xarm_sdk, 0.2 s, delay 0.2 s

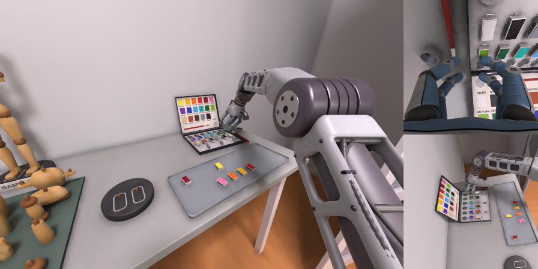R 1021 302 45, 27 34 -90, -72 69 5, 35, tips 18 -25 147, 18 25 147, -18 24 146, -18 -24 147. Base. Head 18 24. Camera 300 219 303, 87 29 -40, 31 -95 0
arm.set_servo_cartesian([1020.7, 301.8, 45.0, 177.1, 25.2, -135.1])
arm.set_gripper_position(233)
arm.move_thumb(18.4, -25.2, 146.6)
arm.move_index(18.4, 25.4, 146.7)
arm.move_middle(-18.4, 24.0, 146.4)
arm.move_ring(-18.4, -24.3, 146.7)
base.move(0.0, 0.0, 0.0)
head.move(18.2, 23.7)

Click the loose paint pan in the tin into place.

arm.set_servo_cartesian([1020.5, 304.9, 19.6, 177.1, 25.2, -135.1])
arm.set_gripper_position(231)
arm.move_thumb(18.4, -25.4, 146.5)
arm.move_index(18.4, 25.1, 146.8)
arm.move_middle(-18.4, 24.3, 146.5)
arm.move_ring(-18.4, -24.8, 146.8)
